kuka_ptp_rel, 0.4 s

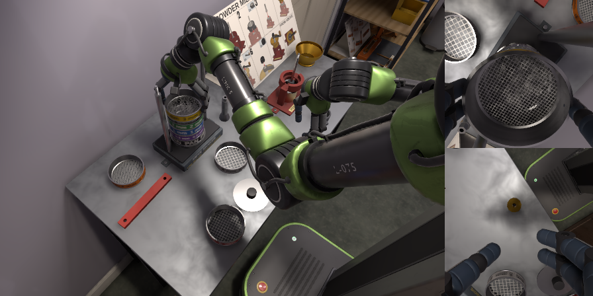R joints -41 -26 129 -38 -88 -112, 303 -119 153, 0 0 -100, -87 50 0, 38, tips 0 -28 145, 12 27 147, -12 27 147. L joints -24 19 88 -32 -82 -128, 594 52 185, 0 0 -100, 86 50 0, 97, tips 0 56 145, 12 -58 147, -12 -58 146. Torso joints 800. Base. Camera 170 432 785, 34 -45 -82, -78 -62 2

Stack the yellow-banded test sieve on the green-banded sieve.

R: GRIP(38.4)
L: PTP_REL {A1 0.01, A2 -0.16, A3 -1.31, A4 -0.12, A5 1.24, A6 0.78}
L: GRIP(82.4)
